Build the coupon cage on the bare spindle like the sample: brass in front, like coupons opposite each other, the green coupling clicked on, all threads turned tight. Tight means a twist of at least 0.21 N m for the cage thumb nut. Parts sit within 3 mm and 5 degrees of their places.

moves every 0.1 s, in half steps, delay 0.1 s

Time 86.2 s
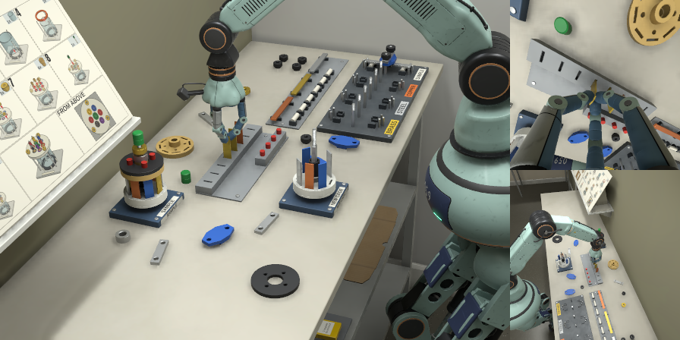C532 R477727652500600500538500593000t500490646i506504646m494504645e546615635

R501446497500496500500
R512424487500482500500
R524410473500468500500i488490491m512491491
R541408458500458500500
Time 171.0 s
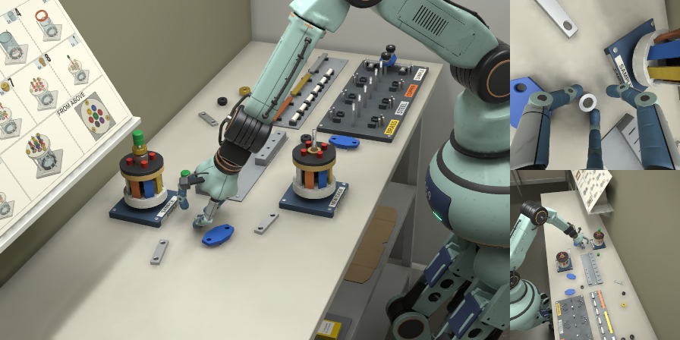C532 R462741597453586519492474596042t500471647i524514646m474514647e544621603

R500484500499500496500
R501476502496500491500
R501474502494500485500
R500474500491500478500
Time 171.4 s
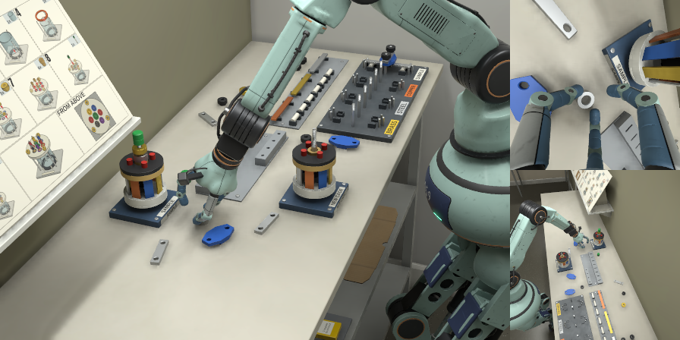C532 R462738597456588518491476597042t500471647i525514646m475514647e545619604

R501478497488500470500
R501482497487500468500
R501486497487500467500
R501492497487500467500
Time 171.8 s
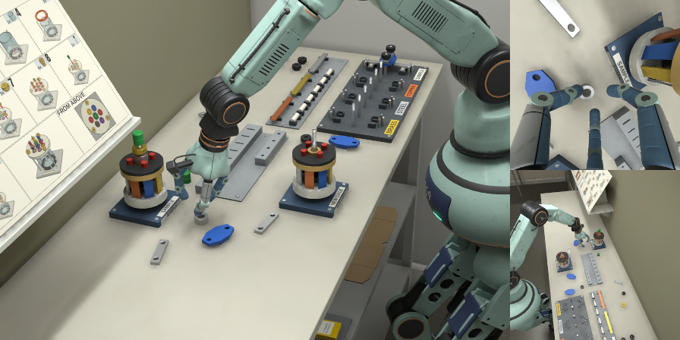C532 R463734597474596511487486598042t500471647i525514646m475514647e544619607

R501496497487500468500
R502498499490500476500
R500498500491500484500
hold
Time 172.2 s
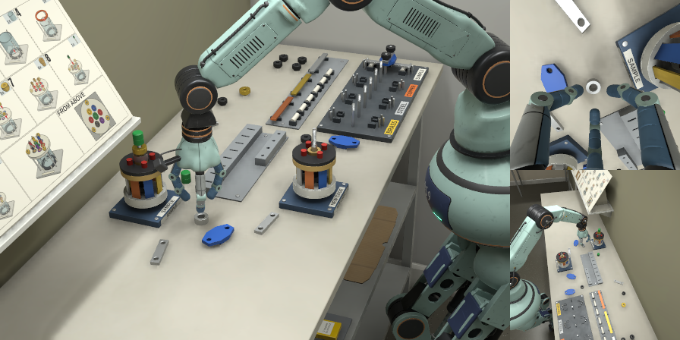C532 R464732596496600502485498599042t500471647i525514646m475514647e539625609

R500500500499500498500
hold
hold
R500512500
R500526500
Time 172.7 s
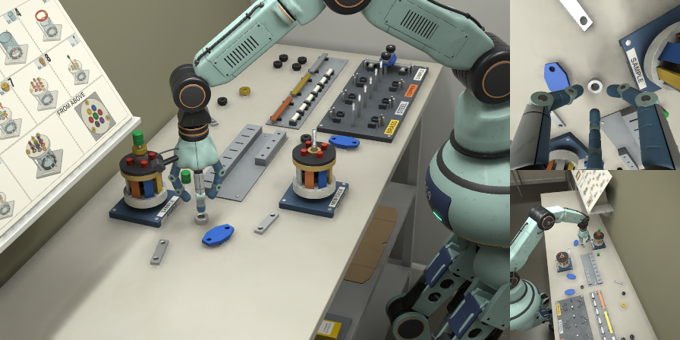C532 R464732596500600500485500599042t500471647i525514646m475514647e538626610

R500538500
R498542501
R498536501
R500524500t500506499i496498500m504498500
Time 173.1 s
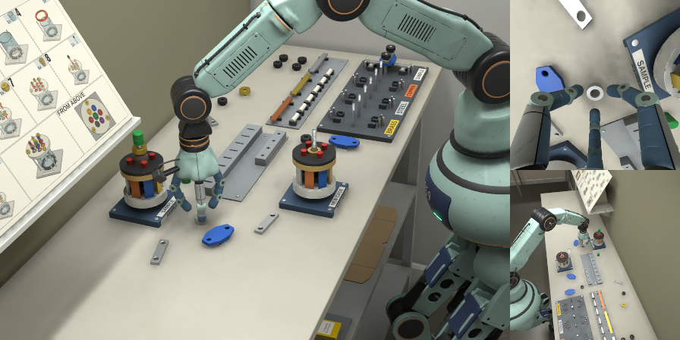C532 R464739596500600500485500599042t500471647i525514646m475514647e536630609

R500512500
R500506500t500506500i496498500m505498500
Rt500504500i496498500m505498500
Rt500504500i496498500m504498500
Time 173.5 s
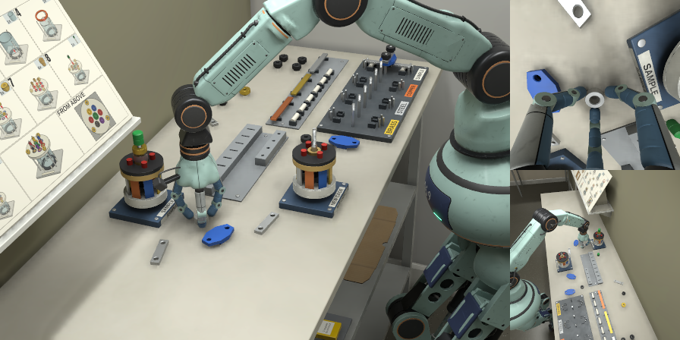C532 R464743596500600500485500599032t500477646i521513646m478512647e535631609

Rt500505500i496497500m504497500
Rt500501500i496497500m500499500
Rt500503499i497498499m504497498
Rt500507496i492495495m510494495
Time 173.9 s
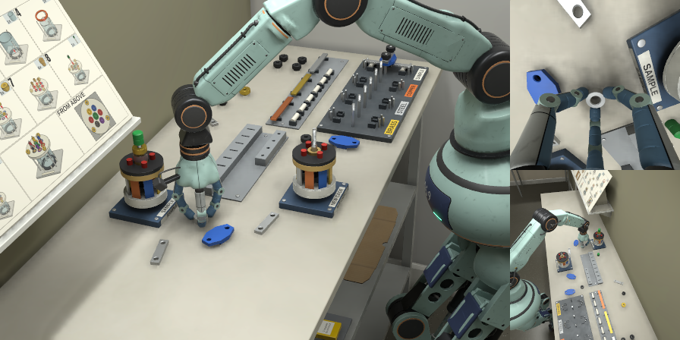C532 R464743596499600500485500599027t500480647i518511647m481511647e535631609

R500498500t500508496i491495495m511494495
R503478501
R508452503
R527430509
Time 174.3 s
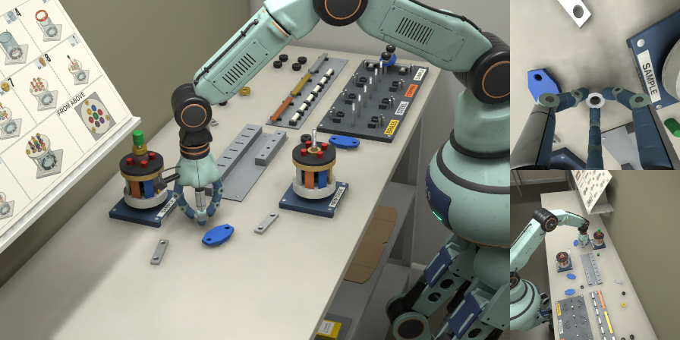C532 R464741596500600500485500599025t500481646i517511646m482510647e535630609

R551418514i492494496m511494495
R568416518t500509496i490493495m512494494
R578420523t500510496i489493494m514493493
R585424524501500497500i488493494
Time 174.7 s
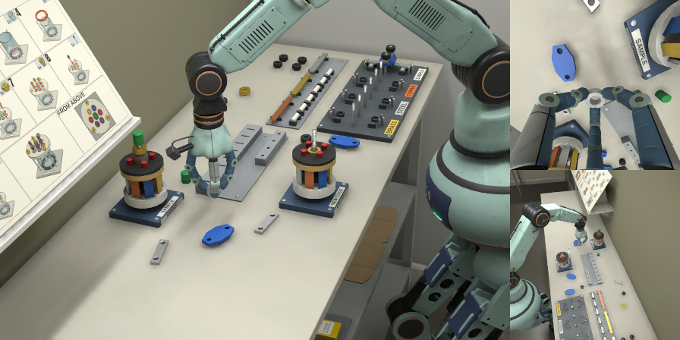C532 R474725599499600500485500599024t500481646i518510646m482511646e546615612

R588428525
R590430526
R593434528
R595438527
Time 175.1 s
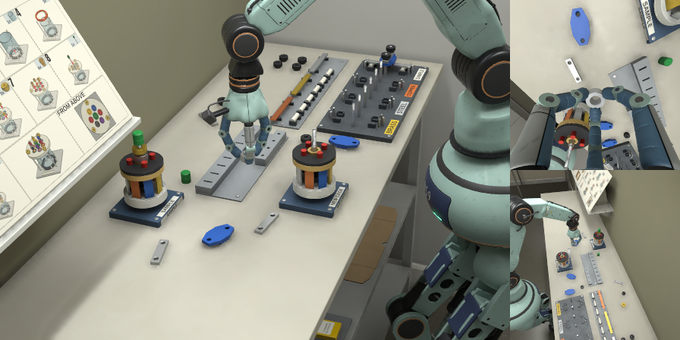C532 R493709604499600500485500599024t500481646i518510646m482511646e565599616

R597444526
R597452528
R591466528
R571488521
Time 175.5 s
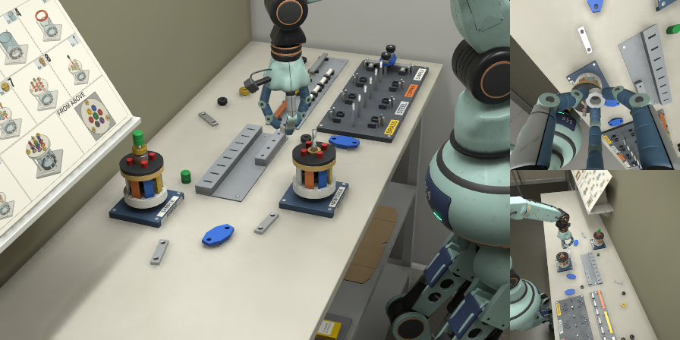C532 R514697610499600500485500599024t500481646i518510646m482511646e587589620

R548508513
R524512506
hold
hold
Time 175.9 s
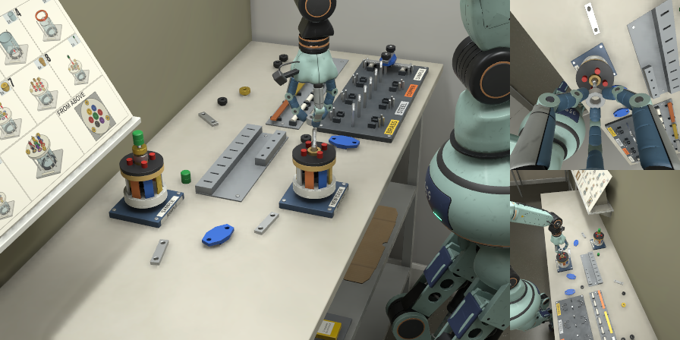C532 R525697613499600500485500599024t500481646i518510646m482511646e597587622

hold
R500516500
R500536500
R498548501499500498500
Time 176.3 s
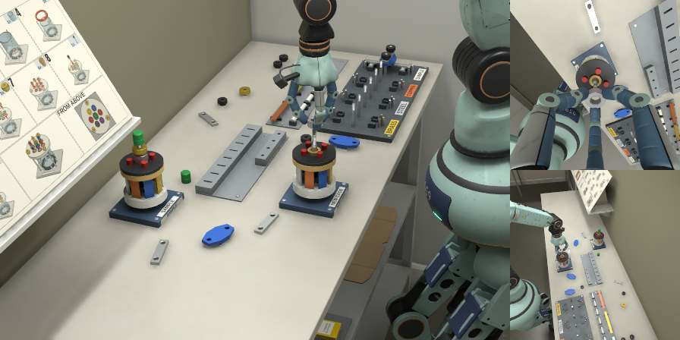C532 R525699613500600500485500599024t500481646i518510646m482511646e596587621

R498552501
R500544500
R502534499
R502520499
